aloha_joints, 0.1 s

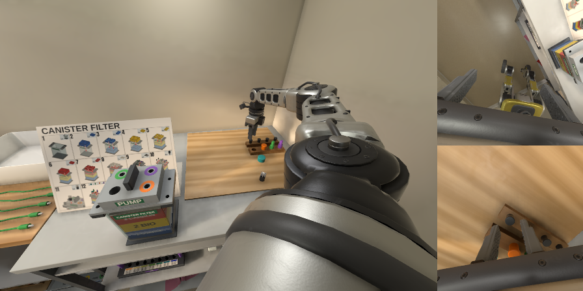R joints 75 83 -93 50 100 -76 -34, 322 -687 79, 0 1 -100, 0 -100 -1, 36. L joints 148 40 -115 101 134 -98 54, 362 178 418, 0 0 -100, 0 -100 0, 110. Torso joints 469. Base. Head -54 38. Camera 91 -70 505, 46 -64 -61, -81 -59 0
[2.586, 0.698, -2.012, 1.759, 2.343, -1.710, 0.943, 1.00, 1.305, 1.452, -1.615, 0.880, 1.749, -1.320, -0.598, 0.32, 0.469, 0.000, 0.000, 0.000, -0.943, 0.662]

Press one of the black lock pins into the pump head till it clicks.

[2.585, 0.698, -2.013, 1.761, 2.342, -1.708, 0.944, 1.00, 1.384, 1.439, -1.729, 0.859, 1.783, -1.303, -0.613, 0.32, 0.470, 0.000, 0.000, 0.000, -0.942, 0.662]
